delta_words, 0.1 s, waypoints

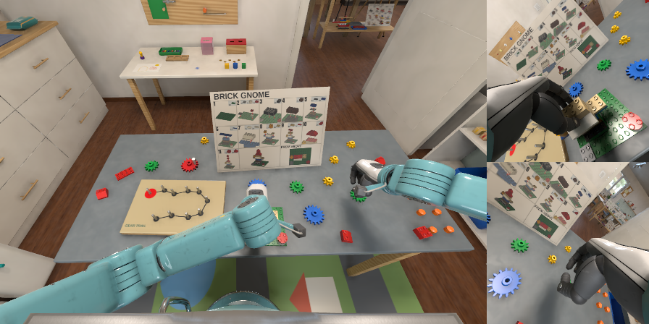R 321 487 291, 0 100 0, 15 0 99, 3, tips 18 34 106, 18 60 107, 6 44 74. L 40 516 233, 1 100 1, 0 1 -100, 25, tips 15 -26 124, 24 -66 125, 6 -67 125. Base. Head 0 52. Camera 630, 0 78 62, 100 0 0

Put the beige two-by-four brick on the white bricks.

R left 1 away 1 tipaway 0 close 1t500500500i500500500m500500500 L left 3 down 18 near 2 tipleft 1 close 15t504467487i498515495m499514494 B500500500 E498501
